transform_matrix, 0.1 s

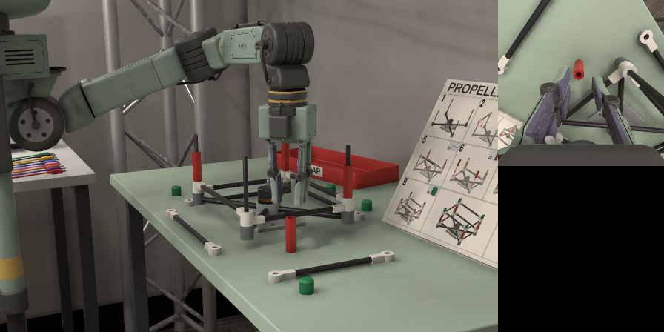R 466 -514 102, 0 1 -100, -52 85 1, 30. Base. Camera -239 -1395 389, 57 80 -21, 81 -58 -3
matrix: -0.852 -0.524 -0.002 0.466 -0.524 0.852 0.005 -0.514 -0.001 0.006 -1.000 0.102; gripper: 0.030
base: 0.000 0.000 0.000

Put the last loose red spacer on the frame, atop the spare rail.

matrix: -0.846 -0.533 0.002 0.467 -0.533 0.846 -0.004 -0.518 0.001 -0.005 -1.000 0.095
